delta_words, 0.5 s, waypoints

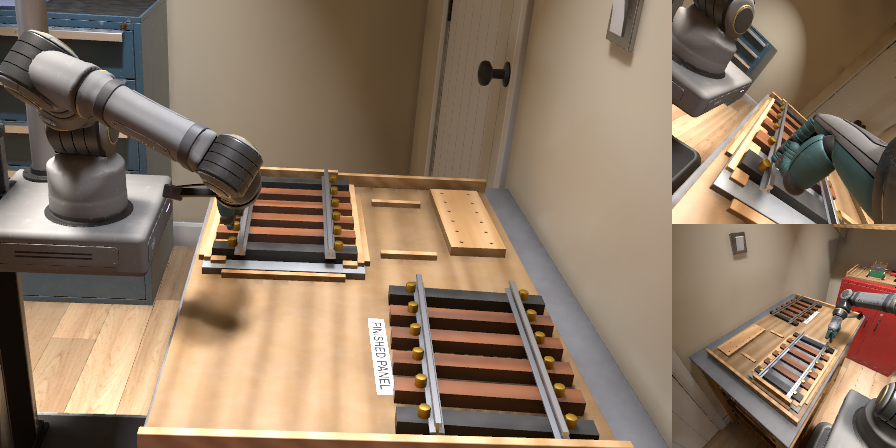R -125 490 1058, -6 96 28, 8 -27 96, 0, tips 18 37 67, 15 37 103, 5 37 63. Base. Camera 578, 2 41 91, 100 -6 0

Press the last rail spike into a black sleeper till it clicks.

R left 61 up 86 near 1 tipnear 12 cw 3 tipright 2t500500500i500502501m500500500 B500500500
